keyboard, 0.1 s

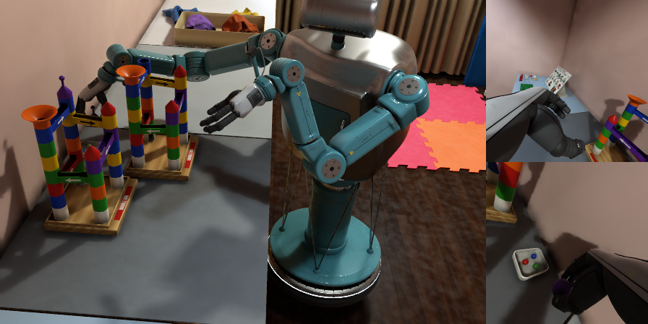R -460 844 1455, 0 100 -1, -91 -1 -41, 31, tips 16 22 125, 21 68 125, 4 69 126. L -56 599 1053, -83 55 9, 14 5 99, 56, tips 15 -11 124, 21 -82 125, 4 -82 125. Base. Camera 1663, 2 57 82, 100 -4 0

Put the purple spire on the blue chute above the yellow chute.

R> d2 r19 w2 e4 x15 L> x1
